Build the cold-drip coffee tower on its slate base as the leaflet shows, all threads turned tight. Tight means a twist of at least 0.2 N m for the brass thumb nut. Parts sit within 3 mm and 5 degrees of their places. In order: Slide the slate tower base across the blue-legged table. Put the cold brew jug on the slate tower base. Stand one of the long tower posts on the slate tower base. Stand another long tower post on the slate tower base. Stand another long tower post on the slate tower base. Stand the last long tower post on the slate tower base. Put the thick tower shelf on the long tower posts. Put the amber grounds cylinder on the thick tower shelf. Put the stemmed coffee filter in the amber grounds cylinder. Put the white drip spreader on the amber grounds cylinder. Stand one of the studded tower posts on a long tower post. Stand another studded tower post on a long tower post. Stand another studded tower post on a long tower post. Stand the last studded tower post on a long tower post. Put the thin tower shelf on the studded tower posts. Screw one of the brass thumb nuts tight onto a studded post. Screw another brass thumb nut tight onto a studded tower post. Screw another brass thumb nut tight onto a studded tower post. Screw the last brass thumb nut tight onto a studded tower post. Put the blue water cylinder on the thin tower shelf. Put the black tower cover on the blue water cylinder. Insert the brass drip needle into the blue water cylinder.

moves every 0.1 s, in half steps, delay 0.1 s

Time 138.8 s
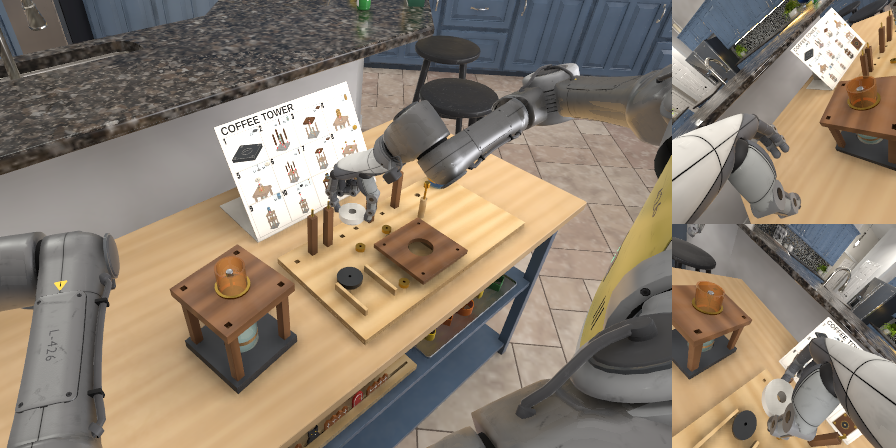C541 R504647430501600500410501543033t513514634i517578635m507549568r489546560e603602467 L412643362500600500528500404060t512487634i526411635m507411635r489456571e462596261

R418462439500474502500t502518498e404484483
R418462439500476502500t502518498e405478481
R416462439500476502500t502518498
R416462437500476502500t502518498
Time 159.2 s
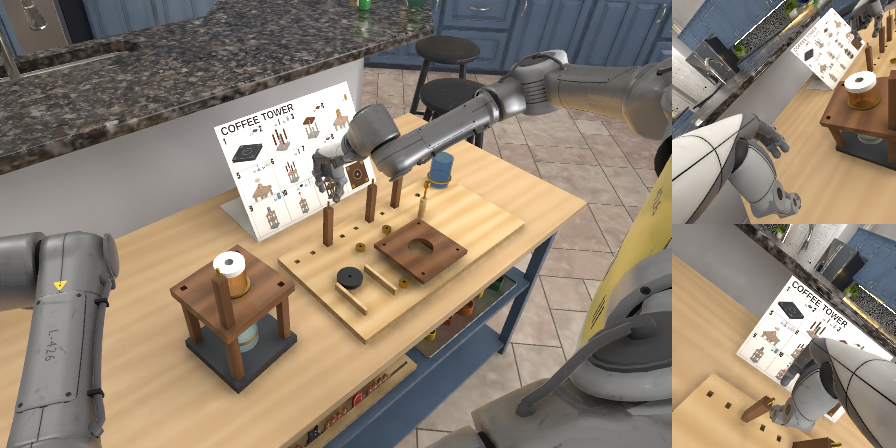C541 R498667469500600500434500575017t515527635i516575636m507547580r489543571e601598468 L412643362500600500528500404060t512487634i526411635m507411635r489456571e463596261

R500552498t500503500i500498500e490532486
R500546500t501506500i500494500e490530486
R502536500t501506500e492524488
R502518498t501505500i500494500e494514492
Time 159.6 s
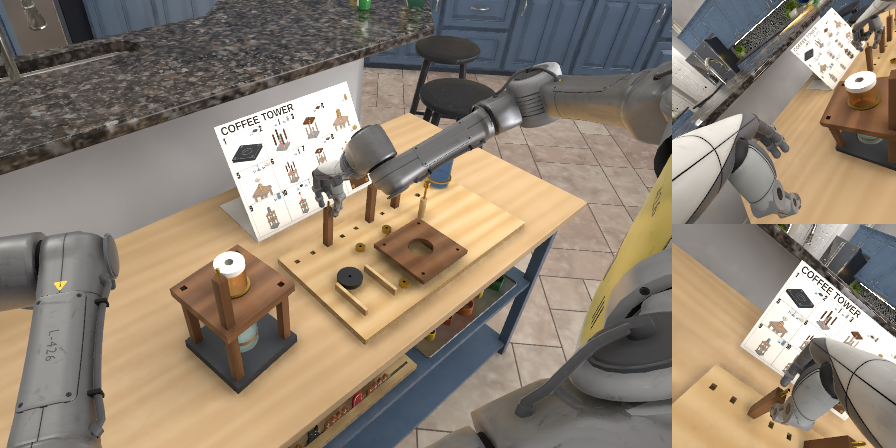C541 R498677469501600499434501575012t515531635i516572636m507547580r489543571e600603466 L412643362500600500528500404060t512487634i526411635m507411635r489456571e463596261

Rt501505500i501494500e494506496
Rt501505500i501494500
Rt500503500
R502500500t501508497i501492497r500500499
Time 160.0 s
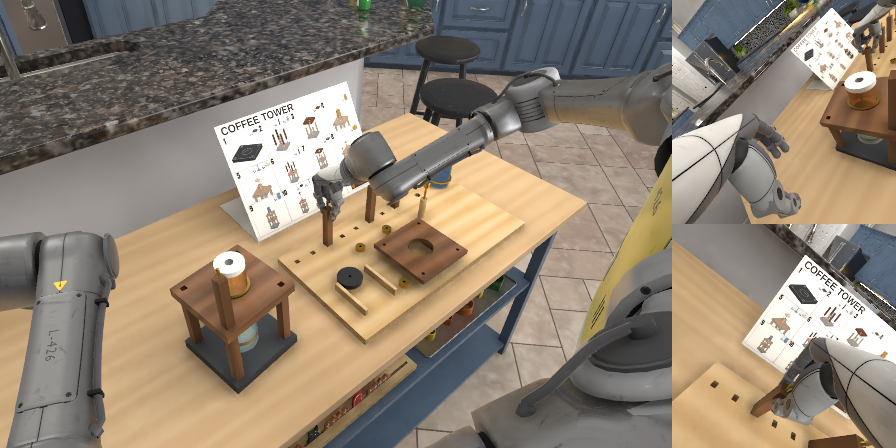C541 R498679469500600500434500575005t516535635i517566636m507547580r489543571e600604466 L412643362500600500528500404060t512487634i526411635m507411635r489456571e463596261

Rt501516494i502484494m500500497r500500497
Rt502522491i503479491
Rt502522492m500500496r500500497
R502494498t502521492m500500497r500500497
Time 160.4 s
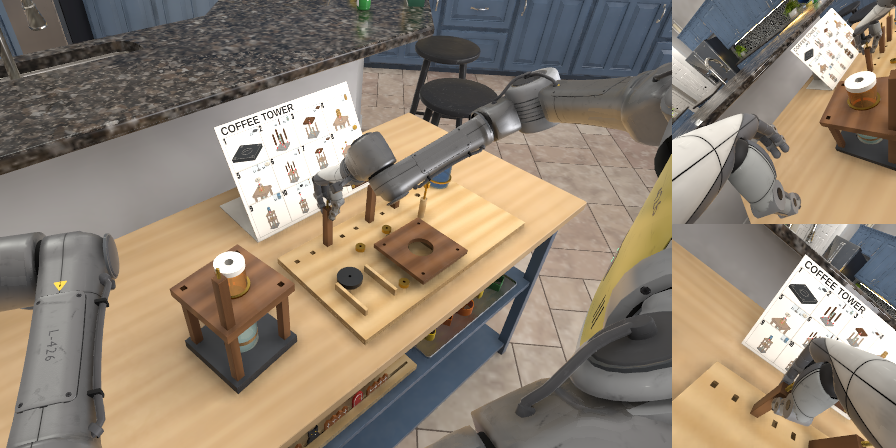C541 R498679469500600500434500575003t516537634i517565635m507547577r489543569e600604466 L412644362500600500528500404060t512487634i526411635m507411635r489456571e463596261

R502474498t502521492m500500497r500500497
R502448498t502521492m500500497r500500497
R496426494t502521492m500500497r500501497e494462514
R488416486t502521492m500500497r500501497e484456513
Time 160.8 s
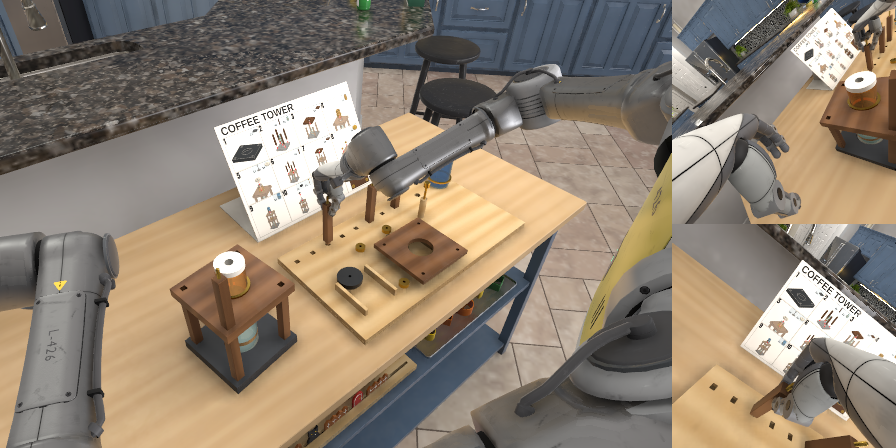C541 R498672469500600500434500575003t516537634i517565635m507547573r489544565e600599468 L412643362500600500528500404060t512487634i526411635m507411635r489456571e463596261

R479416473t502521492m500500497r500501497e472460509
R469422459500498500500t502521493m500500497e458472501
R454430442500496500500t502521493m500501497r500501498e442480492
R442438432500496500500t502521492e426484484
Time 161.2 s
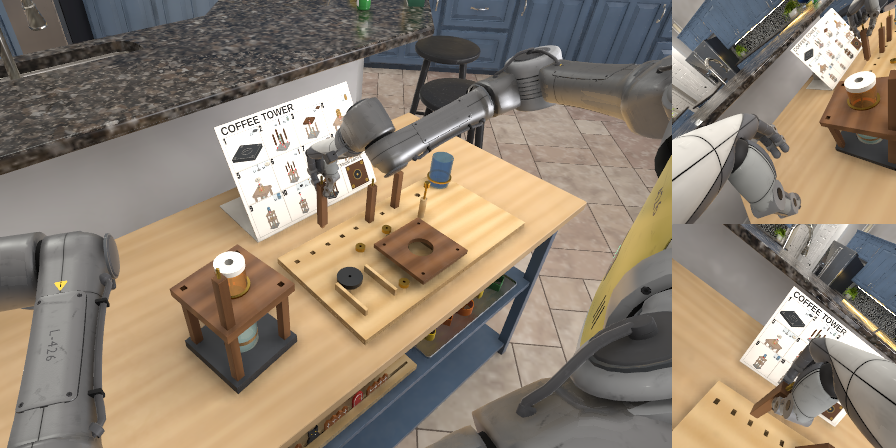C541 R492656462499600500434500575003t516537634i517565635m507547569r489545561e594593469 L412643362500600500528500404060t512487634i526411635m507411635r489456571e463596261

R436444426500496498500t502521492m500501499r500502499e419486477
R436446424500496498500t502521492e413486471
R436446424500494500500t502521492e417484469
R436446424t502521492e415484463
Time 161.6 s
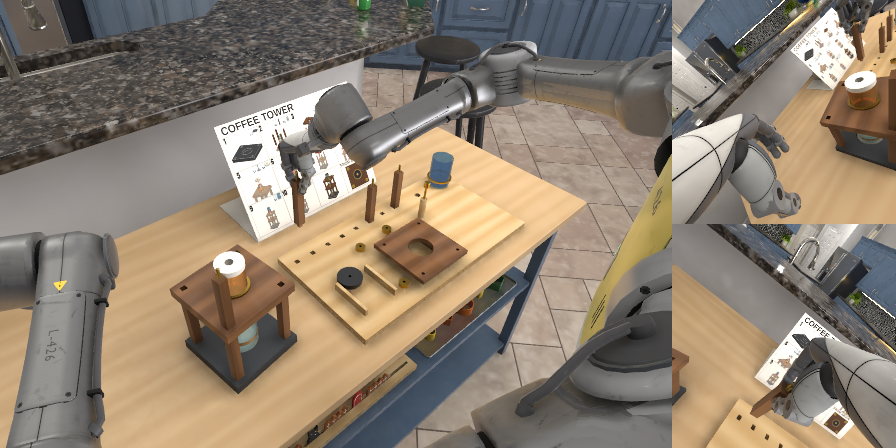C541 R477643445500600500431500572003t516537634i517565635m507548568r489547560e577589463 L412644362500600500528500404060t512487634i526411635m507411635r489456571e463596261

R438446424500496500500t502521493e417482459
R438446422500494500500t502521493e417478455
R436448424t502521493e420474451
R436448426500496502500t502521492
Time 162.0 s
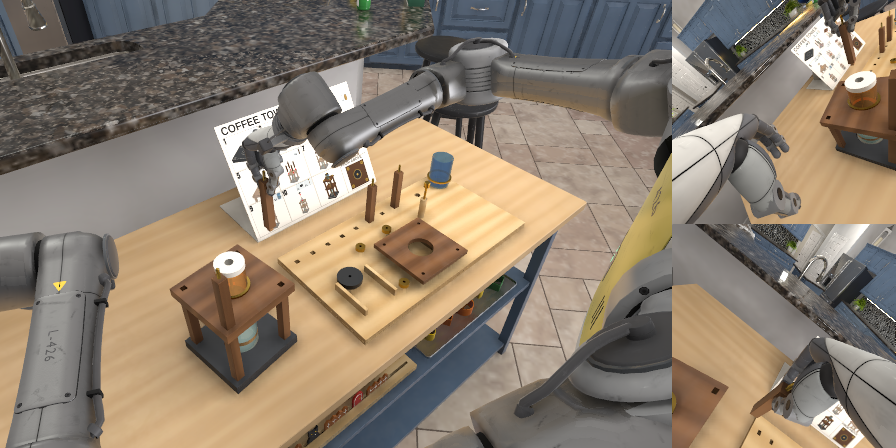C541 R464633431500600500429500570004t516537634i517565635m507548568r489547560e560585455 L412644361500600500528500404060t512487634i526411635m507411635r489456571e463596261

R438446426500496502500t502521492
R438446426502496502500t502521492
R438446424500496500500t502521492
R438448424500494500500t502521492e430462428
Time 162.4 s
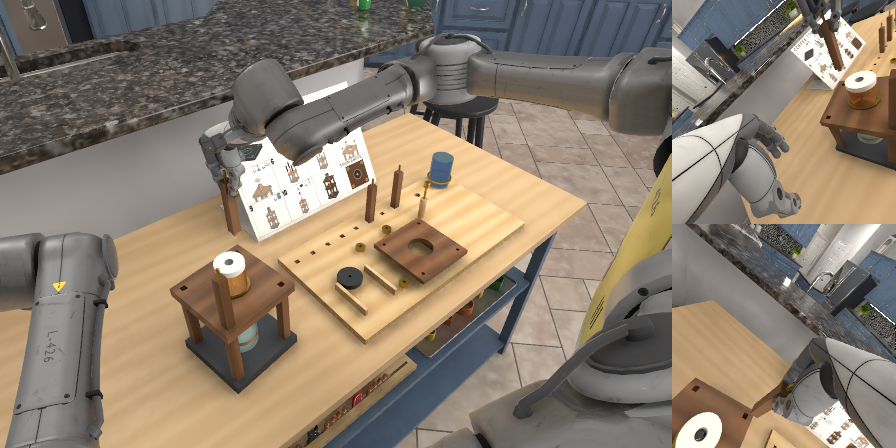C541 R450623415500600500427500568003t516537634i517565635m507548568r489547560e545579442 L412644361500600500528500404060t512487634i526411635m507411635r489456571e463596261

R438454424500494502500t502521492e434464424
R438466426500494502500t502521493i504479492e443474420
R450512438500496502500t502521493e456504427
R465558457t502521493e472530441
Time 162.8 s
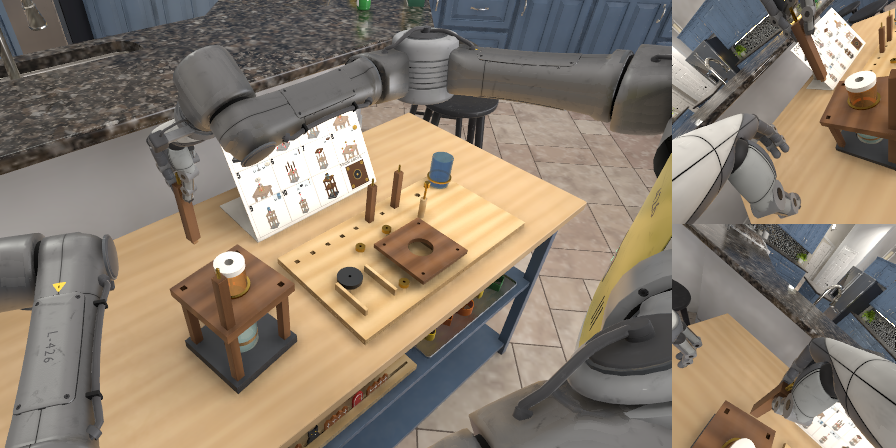C541 R436615399501600500424501565004t516537634i517565635m507548568r489547560e533574426 L412644361500600500528500404060t512487634i526411635m507411635r489456571e463596261

R485582479t502521492e491544466
R498580496t502521492e501544482
R506562504t502521492
R508544502t502521493
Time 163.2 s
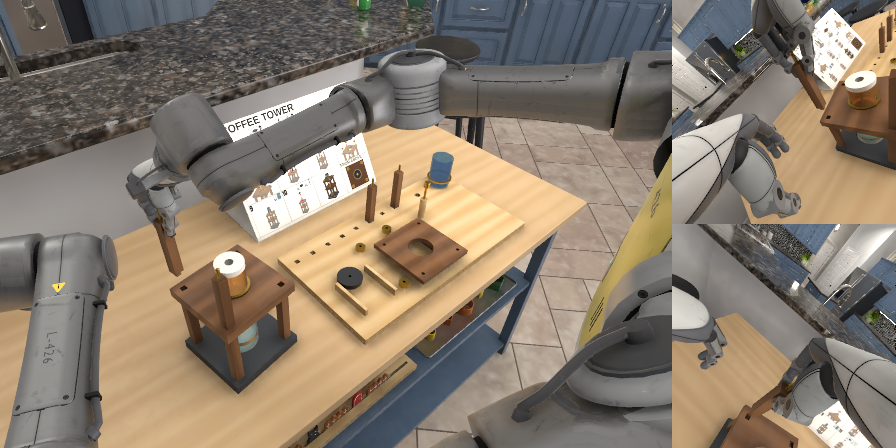C541 R433631395501600500424501565003t516537634i518565635m507548568r489547560e532582422 L412644362500600500528500404060t512487634i526411635m507411635r489456571e463596261

R504520500t502520493
Rt502520493
Rt502521492
Rt502521492
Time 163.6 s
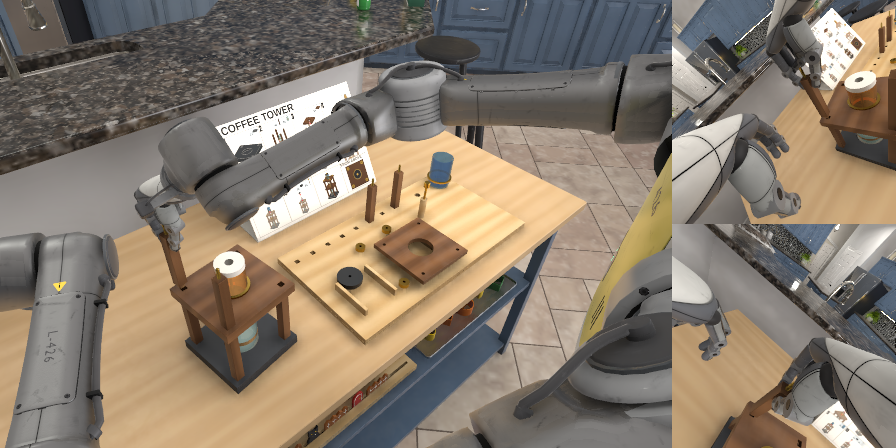C541 R433635395500600500424500565003t516537634i518565635m507548568r489547560e532584421 L412644361500600500528500404060t512487634i526411635m507411635r489456571e463596261

Rt502521492
Rt502521493
R506498500t502521493
R506496502t502521493
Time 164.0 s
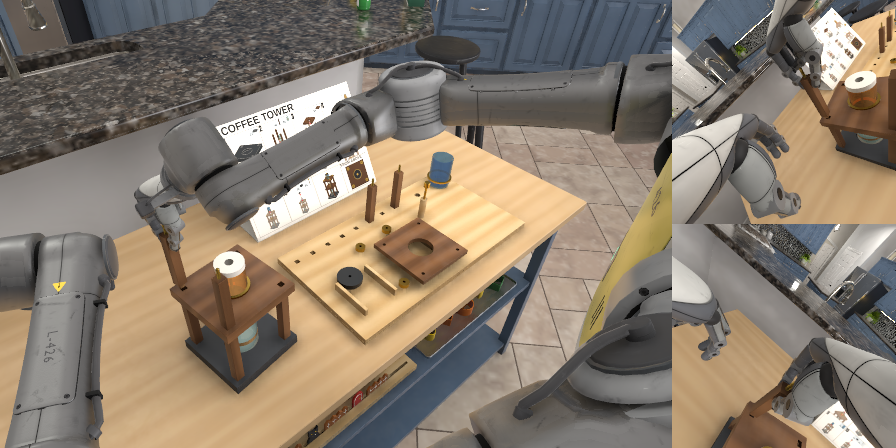C541 R433635395500600500424500565003t516537634i518565635m507548568r489547560e532584422 L412644361500600500528500404060t512487634i526411635m507411635r489456571e463596261

R506496502t502521492
Rt503521492
R504498500t503521492
Rt503521493
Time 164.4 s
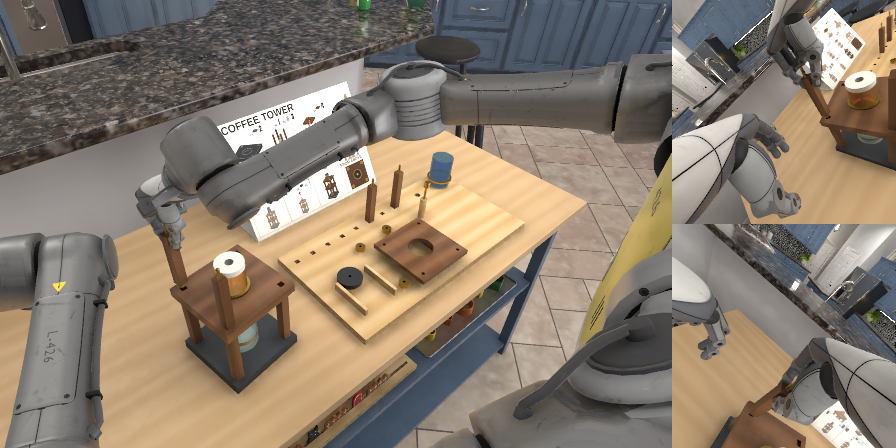C541 R433635395500600500424500565003t516537634i518565635m507548568r489547560e532584422 L412644361500600500528500404060t512487634i526411635m507411635r489456571e463596261

Rt503520493
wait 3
R506500500502502502500
R508504498502508502500
R508506498502508502500
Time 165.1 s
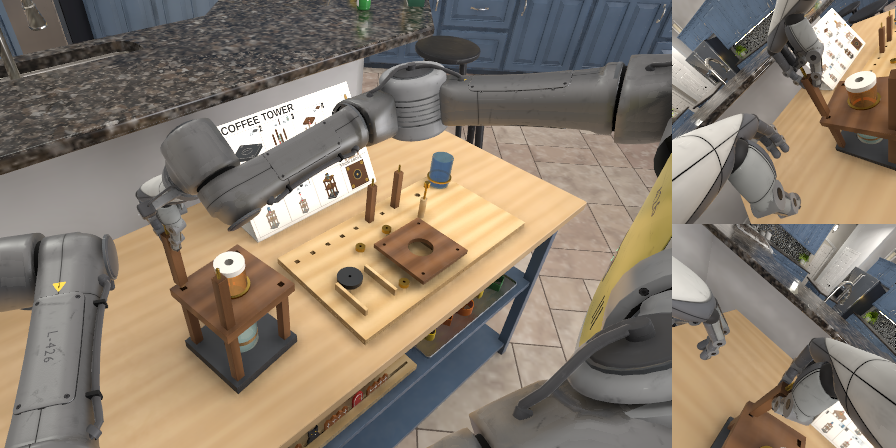C541 R433636395499600501426499567003t516537634i518565635m507548568r489547560e532584421 L412644361500600500528500404060t512487634i526411635m507411635r489456571e463596261

R506506498502506502500
R506508500502504502500
R506508500
R504508502
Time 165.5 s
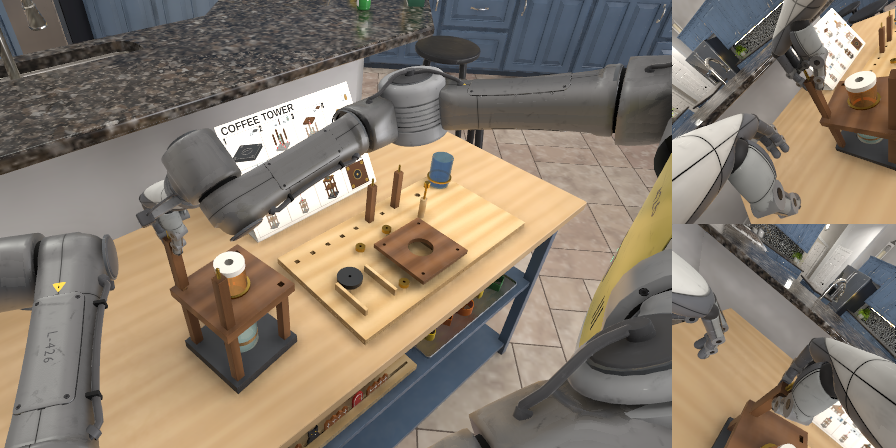C541 R434638395498600502428497569003t516537634i518565635m507548568r489547560e532586421 L412644361500600500528500404060t512487634i526411635m507411635r489456571e463596261

R504508502
R504508500
R504506500
R504504500
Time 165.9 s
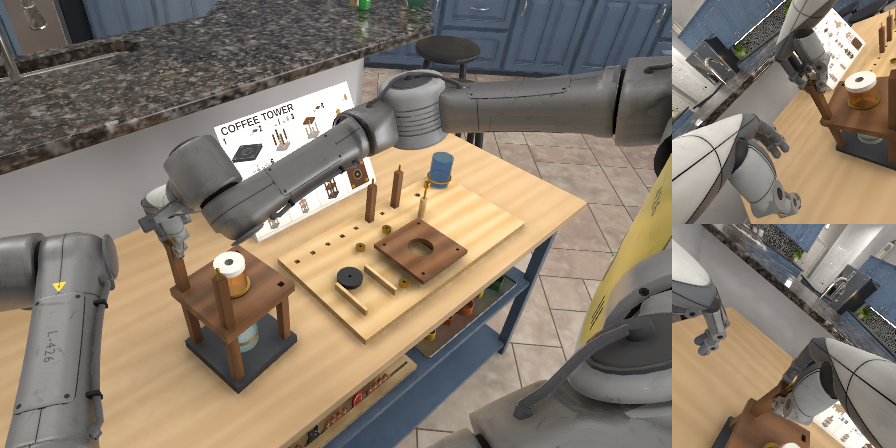C541 R434639395498600502428497569003t516537634i518565635m507548568r489547560e533587420 L412643361500600500528500404060t512487634i526411635m507411635r489456571e463596261

hold
hold
R502498502
hold
hold
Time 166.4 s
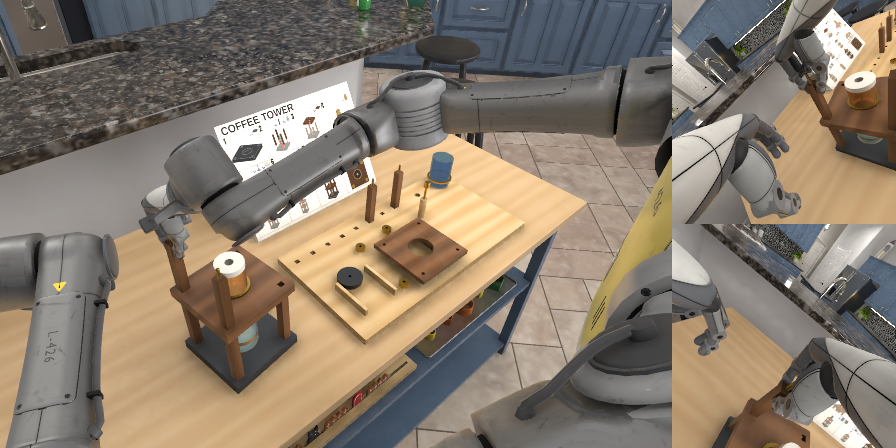C541 R434639395498600502428497569003t516537634i518565635m507548568r489547560e533587420 L412644361500600500528500404060t512487634i526411635m507411635r489456571e463596261

Rt504521492
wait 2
R504498500t503512496i501488496
R504496500t500501500i500499500
Rt500499500i500501500
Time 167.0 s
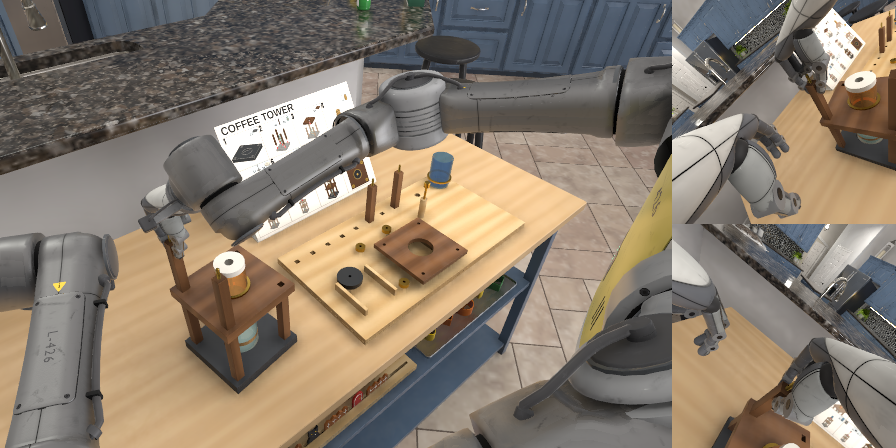C541 R434639395498600502428497569004t516537634i518565635m507548568r489547560e533587420 L412644361500600500528500404060t512487634i526411635m507411635r489456571e463596261

hold
Rt500499500i500500499
R504492500i500501500
R504472500t499496500i500504500
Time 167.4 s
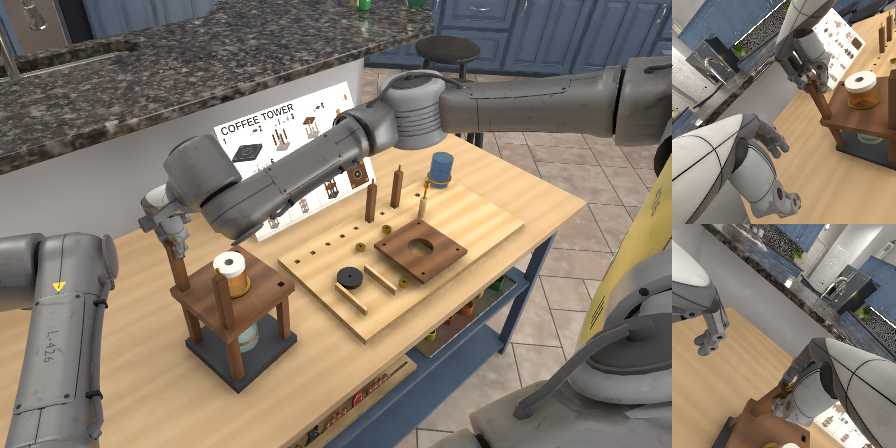C541 R434639395498600502428497569007t516534634i518568635m507548568r489547560e533587420 L412644361500600500528500404060t512487634i526411635m507411635r489456571e463596261

R506448502t499493500i499507500m500499505r500498505
R516430513i499505500m500498508r500497507
R527424525t500499500i499500500m500498508r500497507
R545442545t500498500i499501500m499500506r500499506e524472555
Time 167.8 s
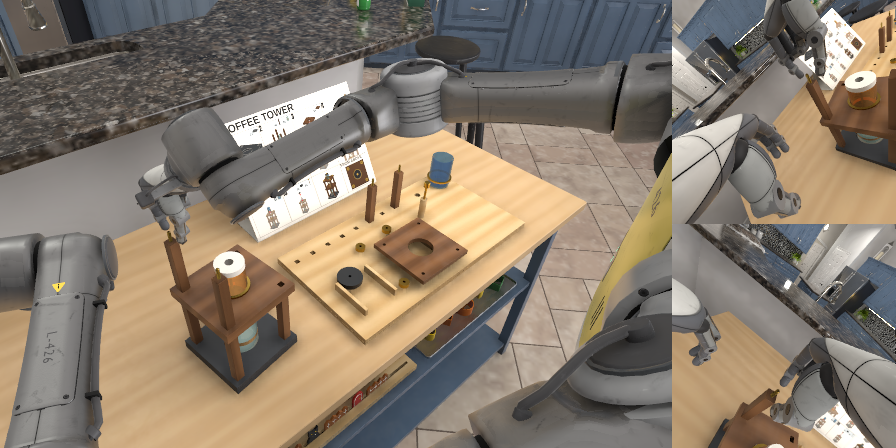C541 R436626397498600502428497569015t515528634i517573636m507546575r489544567e534581425 L412644361500600500528500404060t512487634i526411635m507411635r489456571e463596261

R562472564498502498500m499500502
R574500576498504498500m500500502r500500503
R577516583m500500502
R579524583500502498500e570516574
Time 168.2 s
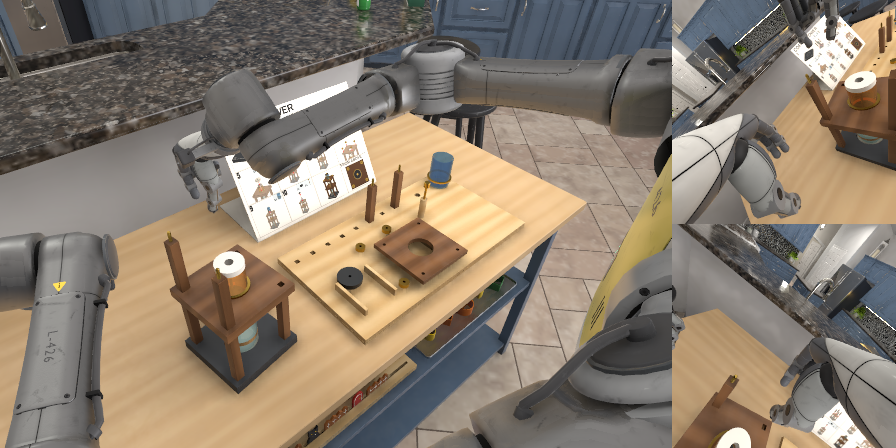C541 R450624412497600502429497570017t515527634i516574636m507546579r489543571e545582442 L412644362500600500528500404060t512487634i526411635m507411635r489456571e463596261

R581524583500502498500
R581524583500504498500m500501501
R581524583
R581524585498502498500e584508557
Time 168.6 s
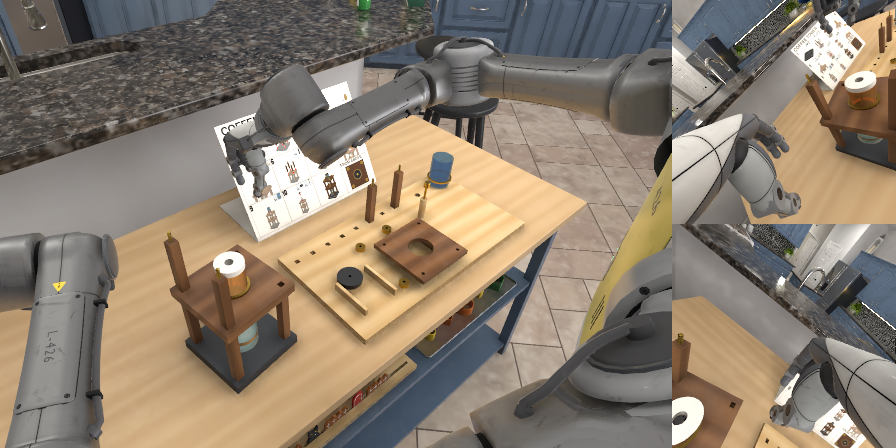C541 R466629429498600502430497571018t515527634i516575636m507547580r489543571e563586456 L412643361500600500528500404060t512487634i526411635m507411635r489456571e463596261

R579524585498502498500e588504553
R579524583e585502545
R579524581500502498500e589502541
R579522581500502498500e589500535
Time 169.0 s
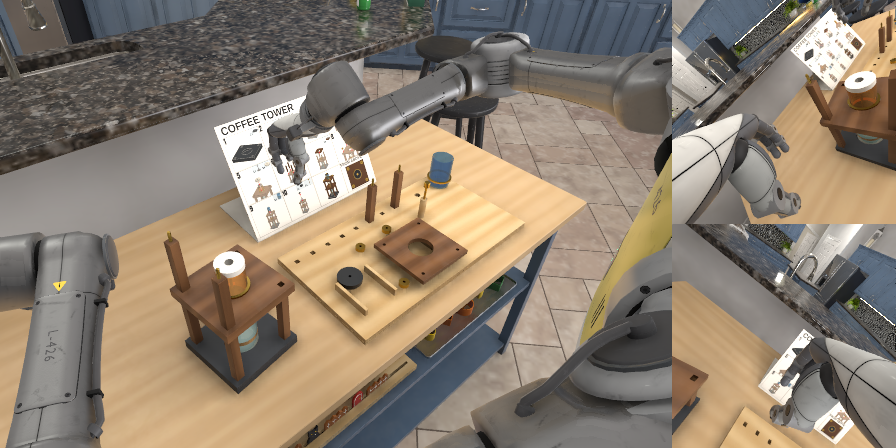C541 R484635449499600501431498572018t515527634i516575636m507547580r489543571e582586467 L412644362500600500528500404060t512487634i526411635m507411635r489456571e463596261

R579522583498504498500e591496531
R579522583e593492527
R579524581e589490521
R577522581500502500500e588486517
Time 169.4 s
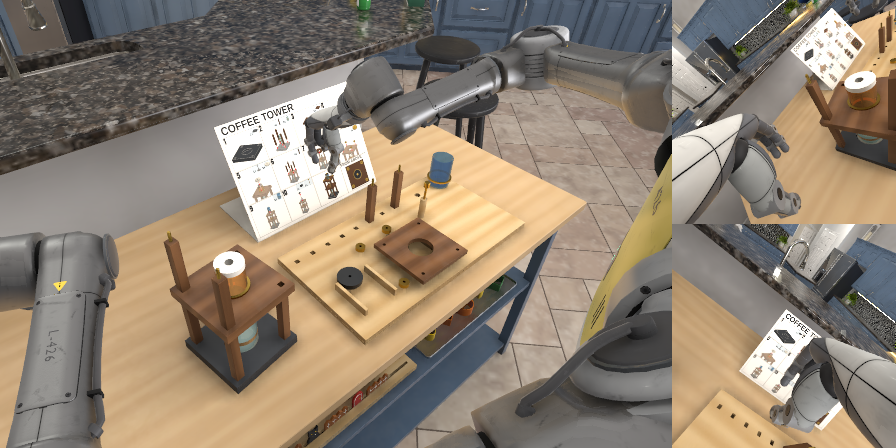C541 R499640464499600500432499573018t515527634i516575636m507547580r489543571e603584473 L412643362500600500528500404060t512487634i526411635m507411635r489456571e463596261

R577522581500504500500
R577522581
R577524581500502500500
R574538574500502500500
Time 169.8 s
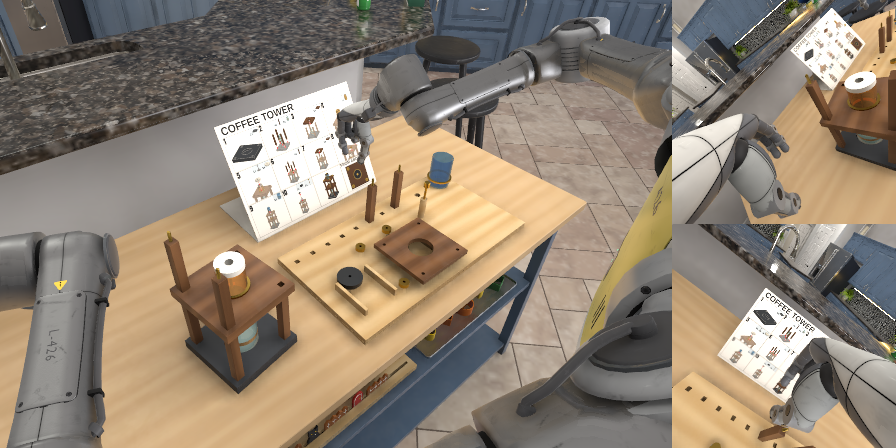C541 R515645481500600500434500575018t515527634i516575636m507547580r489543571e621581474 L412643362500600500528500404060t512487634i526411635m507411635r489456571e463596261

R564554564
R545566545500502500500e526516495
R525570525
R512558510
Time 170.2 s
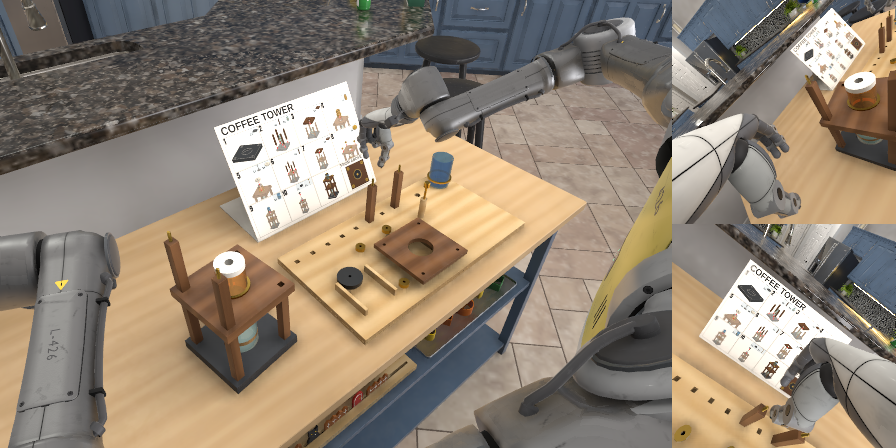C541 R525658492500600500434500575018t515527634i516575636m507547580r489543571e629584473 L412643362500600500528500404060t512487634i526411635m507411635r489456571e463596261

R506542500
R502520496
R502504498
hold
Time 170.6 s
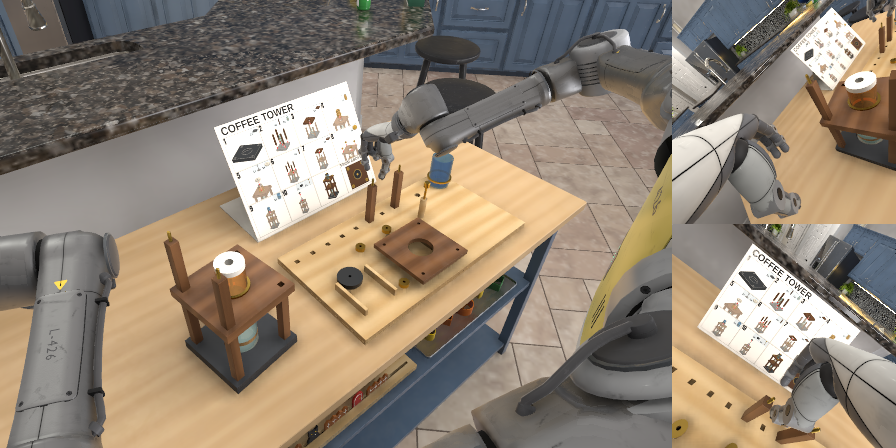C541 R525664492500600500434500575018t515527634i516575636m507547580r489543571e629587472 L412643362500600500528500404060t512487634i526411635m507411635r489456571e462596261

hold
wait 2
R500498496
R498498494
hold
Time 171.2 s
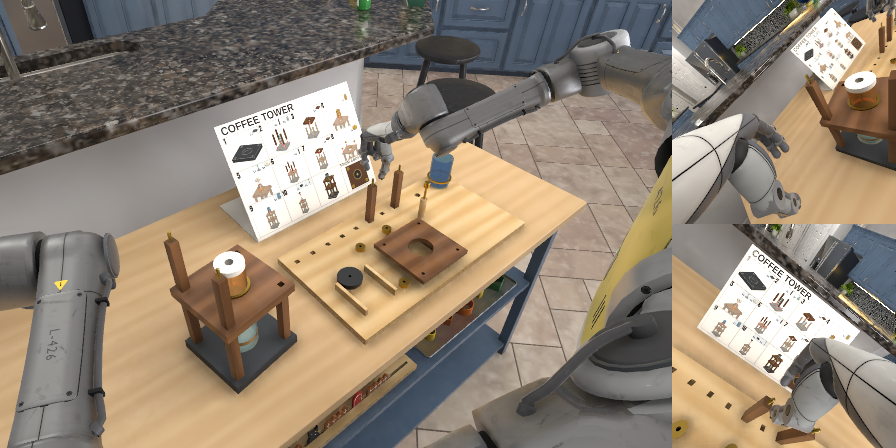C541 R525664492500600500434500575018t515527634i516575636m507547580r489543571e628588472 L412643362500600500528500404060t512487634i526411635m507411635r489456571e463596261

hold
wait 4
R502518502
R504538504
R504552502
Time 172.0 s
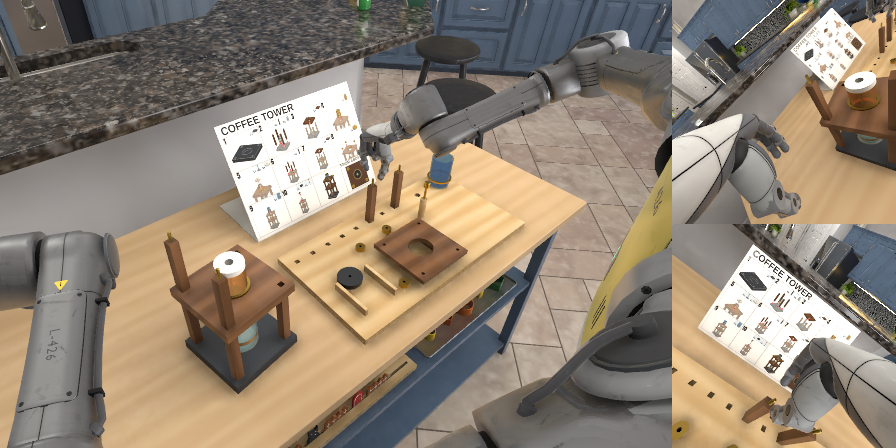C541 R525667492500600500434500575018t515527634i516575636m507547580r489543571e628590472 L412643362500600500528500404060t512487634i526411635m507411635r489456571e463596261

R502552500t501503500i500498500
R502548498t501506500i500495500
R502536498i500495500
R502520498t501505500i500494500
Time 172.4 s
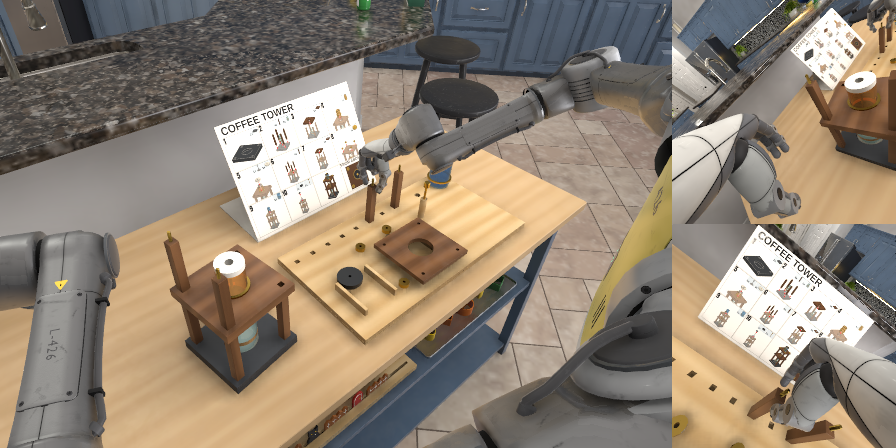C541 R525677492500600500434500575012t515531634i516572636m507547580r489543571e627597470 L412643362500600500528500404060t512487634i526411635m507411635r489456571e462596261

Rt501504500i500494500
Rt501504500i501494500
Rt501504500i501494500
Rt501505498i501494498
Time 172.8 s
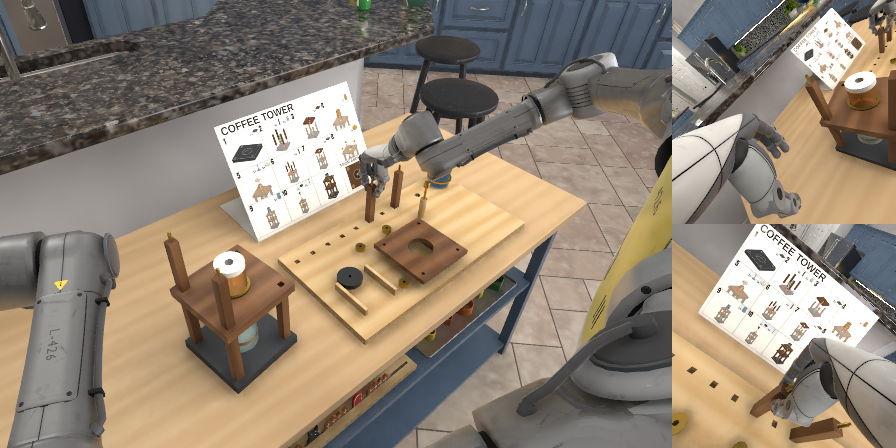C541 R525679492500600500434500575006t516535635i517566636m507547580r489543571e626598470 L412643362500600500528500404060t512487634i526411635m507411635r489456571e463596261

Rt501513495i502487495m500500497r500500497
Rt502521492i503481492
Rt502522492i503480492m500500496r500500497
R502494498t502521493m500500497r500500497
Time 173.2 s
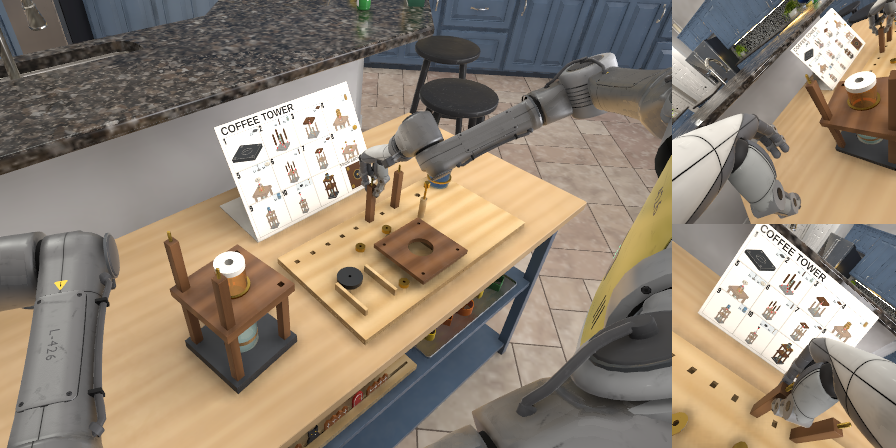C541 R525679492500600500434500575004t516536634i517564635m507547578r489543569e626598470 L412643362500600500528500404060t512487634i526411635m507411635r489456571e463596261

R502474498t502521493m500500497r500500497e496482506
R500450496t502521493m500500497r500500497e496464512
R496428492t502521492m500500497r500501497
R493420482t502521492m500500497r500501497
